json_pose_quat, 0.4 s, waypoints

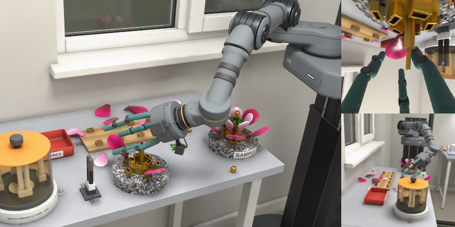R 757 133 107, 74 -46 -50, 6 77 -63, 64. Base. Camera 950 1155 746, -28 -84 -47, -96 28 7
{"arm": {"position": [0.757, 0.133, 0.107], "rotation": [0.388, -0.108, 0.858, -0.319], "gripper": 0.064}, "base": [0.000, 0.000, 0.000]}

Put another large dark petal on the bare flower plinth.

{"arm": {"position": [0.756, 0.132, 0.103], "rotation": [0.384, -0.107, 0.859, -0.322], "gripper": 0.074}}
